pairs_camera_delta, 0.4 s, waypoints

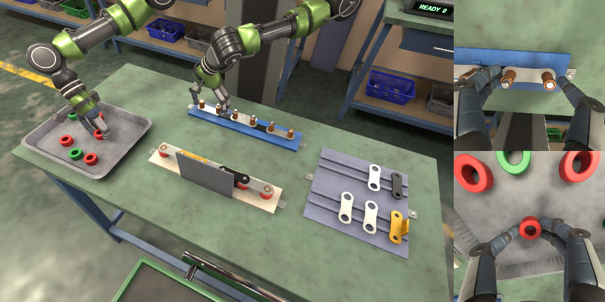R -401 -60 771, -2 62 78, -82 -46 35, 31, tips 0 -24 146, 12 24 147, -12 24 146. L -59 -156 838, 1 65 76, -89 -34 30, 92, tips 0 55 145, 12 -53 147, -12 -55 146. Base. Camera 1439, 2 -62 -78

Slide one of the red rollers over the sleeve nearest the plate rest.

R: position x=+0 y=-1 z=-1 grip=-19 thumb thumb_x=+0 thumb_y=+10 thumb_z=-2 index index_x=+0 index_y=-8 index_z=-2 middle middle_x=+0 middle_y=-7 middle_z=-1 | L: position x=+48 y=-9 z=-56 rotation rx=+0.3 ry=-6.1 rz=-7.6 grip=+6 thumb thumb_x=+0 thumb_y=+3 thumb_z=+0 index index_x=+0 index_y=-4 index_z=+0 middle middle_x=+0 middle_y=-2 middle_z=+0 | base forward=+0 left=+0 turn_left=+0.0
